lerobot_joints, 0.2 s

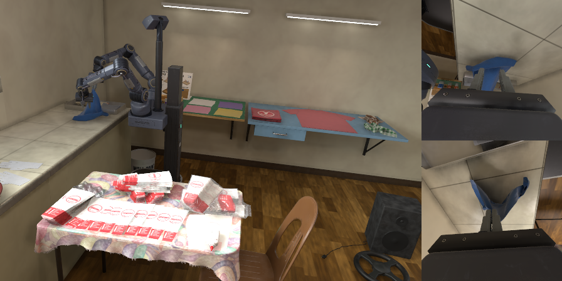R joints -17 45 40 86 -51 68 -13, 458 92 229, 22 11 -97, -97 12 -21, 2. L joints 78 28 61 106 -9 55 -92, 412 310 160, 19 -55 -81, 96 29 2, 34. Torso joints 516. Base. Camera -667 2417 823, 7 -93 -36, -99 -11 8
{"right_j1.pos": -16.8, "right_j2.pos": 45.5, "right_j3.pos": 40.1, "right_j4.pos": 86.4, "right_j5.pos": -51.0, "right_j6.pos": 67.8, "right_j7.pos": -13.1, "right_grip.pos": 2, "left_j1.pos": 78.4, "left_j2.pos": 28.5, "left_j3.pos": 61.3, "left_j4.pos": 105.6, "left_j5.pos": -9.3, "left_j6.pos": 54.9, "left_j7.pos": -91.9, "left_grip.pos": 31, "t1.pos": 516.3, "forward.pos": 0.0, "left.pos": 0.0, "turn_left.pos": 0.0}

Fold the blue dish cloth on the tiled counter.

{"right_j1.pos": -18.7, "right_j2.pos": 46.8, "right_j3.pos": 41.5, "right_j4.pos": 77.8, "right_j5.pos": -49.1, "right_j6.pos": 75.9, "right_j7.pos": -16.4, "right_grip.pos": 0, "left_j1.pos": 83.6, "left_j2.pos": 29.4, "left_j3.pos": 63.9, "left_j4.pos": 107.3, "left_j5.pos": -4.4, "left_j6.pos": 52.9, "left_j7.pos": -93.6, "left_grip.pos": 41, "t1.pos": 515.4, "forward.pos": 0.0, "left.pos": 0.0, "turn_left.pos": 0.0}
